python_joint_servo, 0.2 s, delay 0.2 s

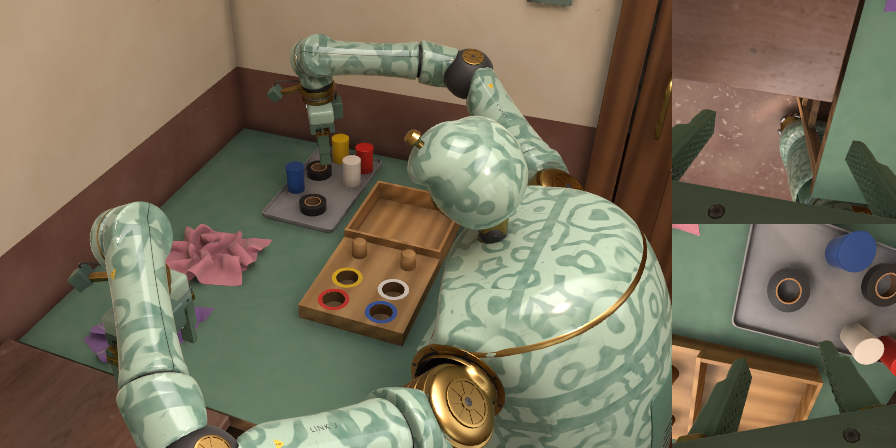R joints 139 44 -113 75 148 -119 34, 620 -343 164, -2 -7 -100, 56 -83 5, 58. L joints 146 59 -100 103 164 -135 96, 502 317 224, 0 0 -100, 0 -100 0, 110. Torso joints 139. Base. Camera -40 808 955, 39 -70 -59, -88 -47 -3
right.servo_j([2.421, 0.764, -1.968, 1.312, 2.577, -2.076, 0.592])
right.gripper.move(0.058)
left.servo_j([2.552, 1.026, -1.753, 1.795, 2.859, -2.356, 1.678])
left.gripper.move(0.110)
torso.move(0.139)
base.move(0.000, 0.000, 0.000)

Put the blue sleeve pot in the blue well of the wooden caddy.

right.servo_j([2.315, 0.716, -1.875, 1.185, 2.486, -2.122, 0.241])
